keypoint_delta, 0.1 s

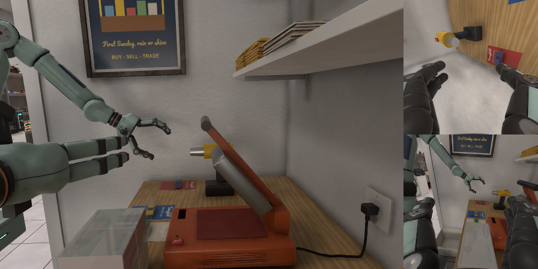R -238 97 414, -7 7 99, 100 1 7, 152, tips 0 -92 177, 15 90 178, -15 90 178. L -192 206 999, 81 56 19, -57 82 2, 110, tips 0 67 177, 15 -65 178, -15 -65 178. Camera 427, -1 17 98, 100 4 0

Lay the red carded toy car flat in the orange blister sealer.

R500500500500500500500500500 L509517509482503528503519466i500500500m500500500
